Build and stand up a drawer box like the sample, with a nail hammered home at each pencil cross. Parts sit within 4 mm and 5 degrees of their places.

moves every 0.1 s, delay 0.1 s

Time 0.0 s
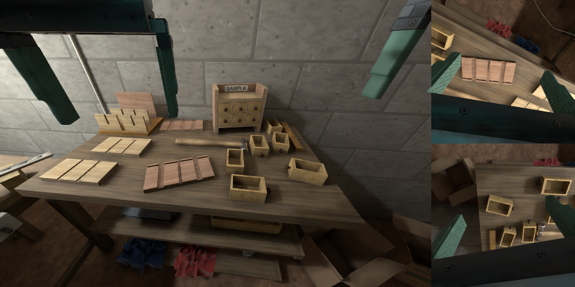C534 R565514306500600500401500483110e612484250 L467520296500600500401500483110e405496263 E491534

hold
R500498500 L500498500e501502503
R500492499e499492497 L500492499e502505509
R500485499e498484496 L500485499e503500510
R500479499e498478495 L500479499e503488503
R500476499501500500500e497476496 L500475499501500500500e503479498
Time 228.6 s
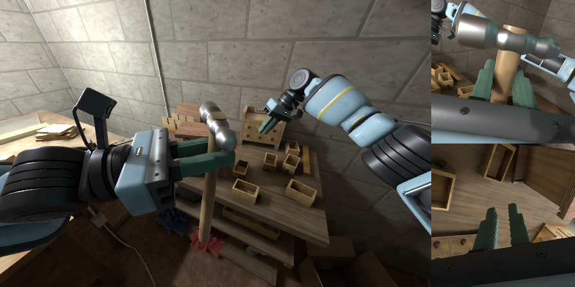C534 R543573382456589509412460474016e584542304 L502533296596496527527500404024e382572274 E496535

hold
R507502500503494495500
R515505500506488491500
R519506500506486489500
R519507499505486489500
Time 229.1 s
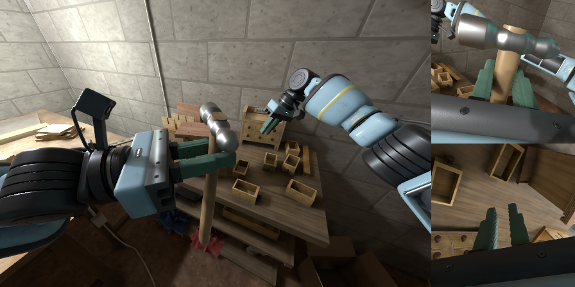C534 R547574382463592510413469462016e585542304 L502533296596496527527500404024e382572274 E496535

R518506499505485489500
R518506500505485489500
R518506500504486489500
R519507500504486489500
R520507499504486489500e509497497
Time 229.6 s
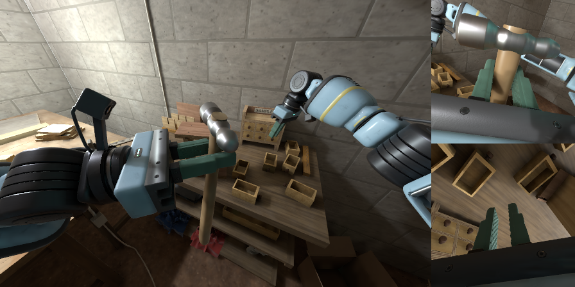C534 R557578382480597510423491437016e587541303 L502533296596496527527500404024e382572274 E496535

R522509498504486489500
R524510495502486489500
R529514492500487487500
R532516490499487486500
R534517489499487486500
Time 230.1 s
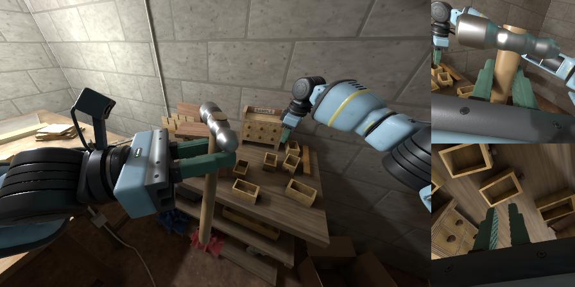C534 R571584380499599512442509419016e595542300 L502532296596496527527500404024e382572274 E496535

R535517489498488486500
R534517489498488486500
R533517489498488487500e518502490
R533516489498488487500
R529513493497487487500
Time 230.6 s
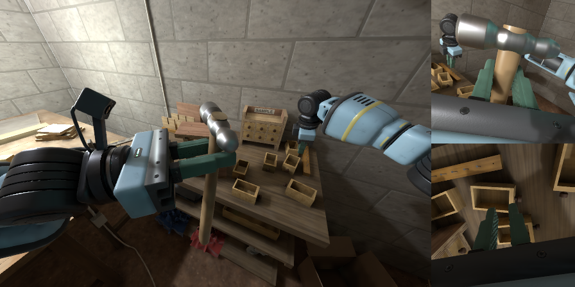C534 R589593374522597511465519408016e605544295 L502532296596496527527500404024e382572274 E496535

R522511497496486488500
R514507502495486489500
R509503506495486490500
R506501508495485491500
R505501509494485491500
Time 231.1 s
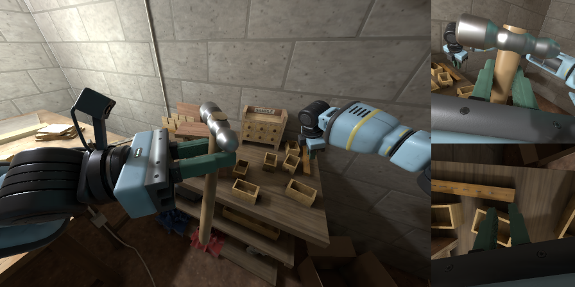C534 R598597374538591512495515401016e604545295 L502532296596496527527500404024e382572274 E496535

R505501509494485491500
R504501509494485491500
R505500509495485491500
R505502509495486492500
R506511508496489494500
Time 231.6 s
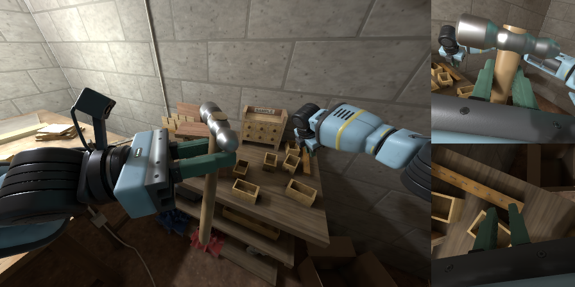C534 R601598379550585515524503403016e598546298 L502532296596496527527500404024e382572274 E496535

R508520506497492496500
R508521504
R506517502500499499500
R503510500
hold
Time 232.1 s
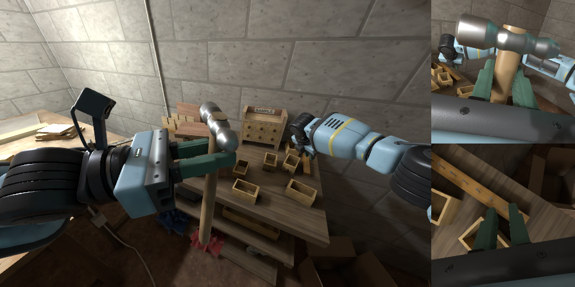C534 R604607382553583517534498406016e597551299 L502532296596496527527500404024e382572274 E496535

R500500500
hold
R500501500 L500499500500500500510
R501507500500500501500e500499499 L500499500500500500505
R501514501501500502500 L500500500
R502519501501500502500
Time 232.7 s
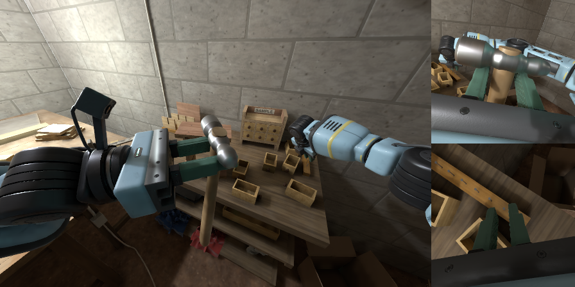C534 R605609382552584517534498406016e597551299 L502532296596496527527500404030e382572274 E496535

R504522501500500502500
R505517502 L500500500500500502500
R505512502501500501500 L500500500499500504500
R503505501
R501502500500500500500 L500499499500500501500
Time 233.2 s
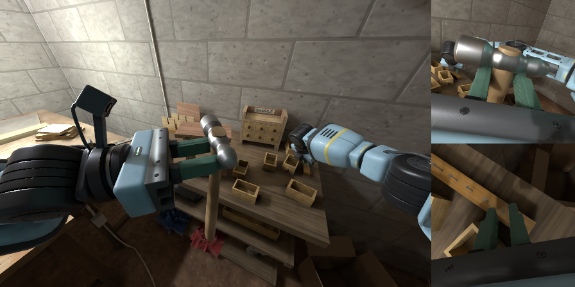C534 R607618383550585518534500406016e596555299 L502533296596500527527500404029e382569274 E496535

R500500500
hold
R500500500500500500484 L500499500500500500471
hold
hold
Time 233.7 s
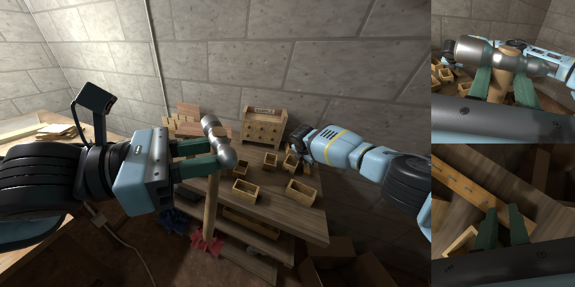C534 R607618383550585518534500406004e596556299 L502533296596501527527499404025e382569275 E496535

hold
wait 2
R500496500
R500492500
R500489500
R500487499
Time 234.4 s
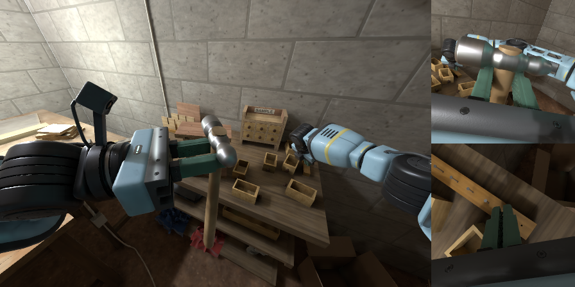C534 R607616383550585518534500406003e596554299 L502533296596501527527500404025e382569275 E496535

R500484498500500501500
R498484495499500503500
R494493489497500507500
R490502483496500511500
R488506479495500514500
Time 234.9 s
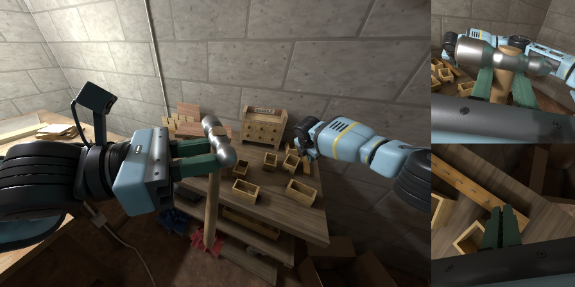C534 R605610380543589516534500406003e602551296 L502533296596501527527500404025e382569275 E496535

R486507477494500516500
R485507476494500516500
R485507476494501516500e517500488
R486506477494501516500
R487505479495500514500
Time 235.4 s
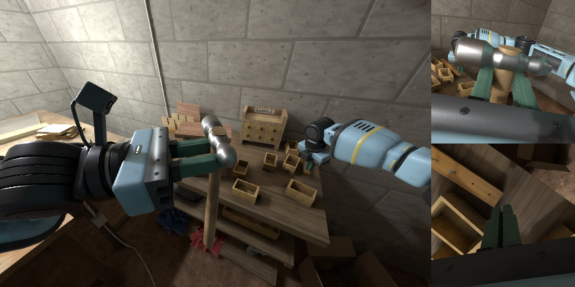C534 R597614367516598506534500406003e612552290 L502533296596501527527499404025e382569275 E496535

R489507482496500512500
R492509486497500509500
R496513492498500505500
R498514497499500502500
R502513500
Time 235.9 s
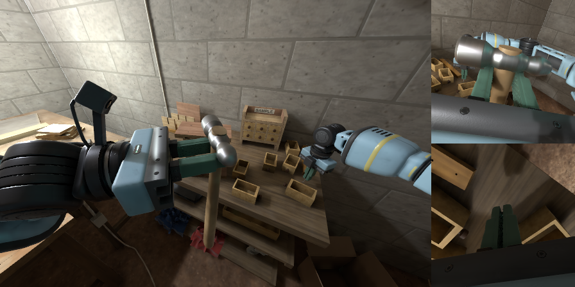C534 R593619360500600500534500406003e615555286 L502532296596501527527500404025e382569275 E496535

R505509502
R505507502
R504507501
R504508501
R504507501
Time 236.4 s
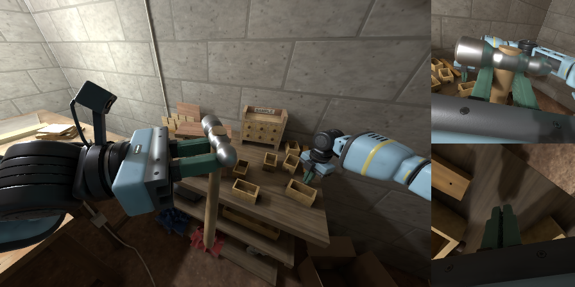C534 R595623361500600500534500406003e615557287 L502532296596501527527500404025e382569275 E496535

R502504501
hold
hold
hold
R500500500500500500510
hold
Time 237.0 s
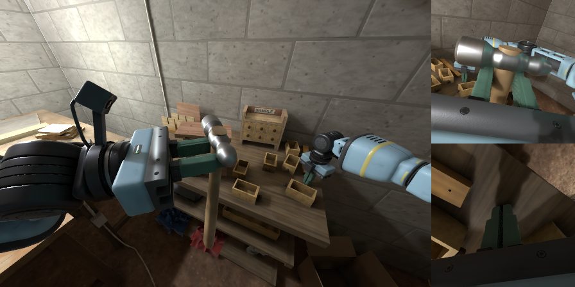C534 R596625361500600500534500406003e614558287 L502532296596501527527500404025e382569275 E496535

hold
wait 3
R499500499
R495500498
R493500497
R492500496
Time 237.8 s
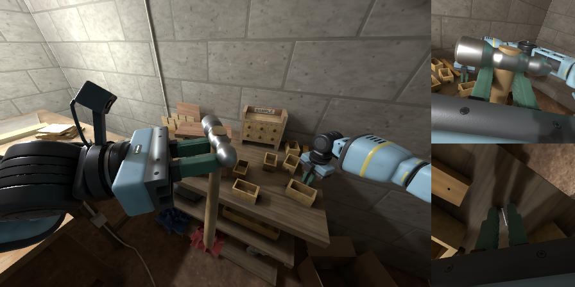C534 R595625360500600500534500406013e615558287 L502532296596501527527500404025e382569275 E496535

R494500497
hold
hold
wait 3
R500501500
R500502500
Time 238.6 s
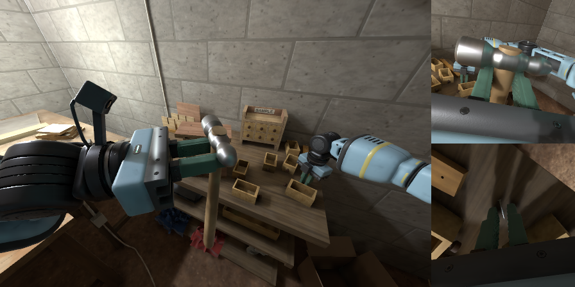C534 R593625360500600500534500406013e615558287 L502532296596501527527500404025e382569275 E496535

hold
R500502500
hold
R500502500
R500502500
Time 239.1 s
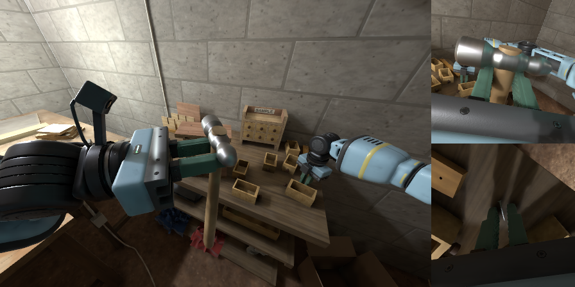C534 R593626360500600500534500406013e615558287 L502532296596501527527500404025e382569275 E496535

R500500500 L500500500
hold
hold
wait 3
R500500500500500500487
hold
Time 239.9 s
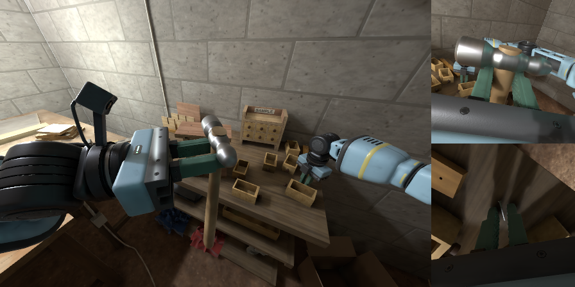C534 R593626360500600500534500406008e615558287 L502533296596501527527500404025e382569275 E496535

R500500499
hold
hold
hold
R500489500
R498478500501499500500
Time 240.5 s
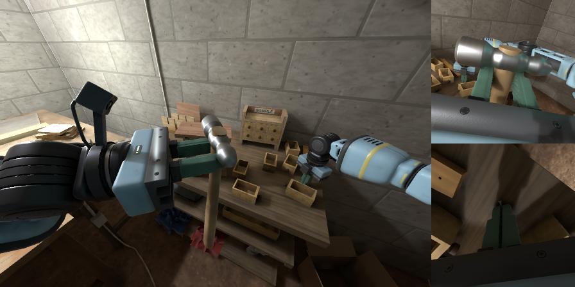C534 R593626359500600500534500406001e615558286 L502533296596501527527500404025e382569275 E496535

R491468499504497499500
R484465498507495497500
R476466497510492496500
R470470497512490495500
R468472497513489495500
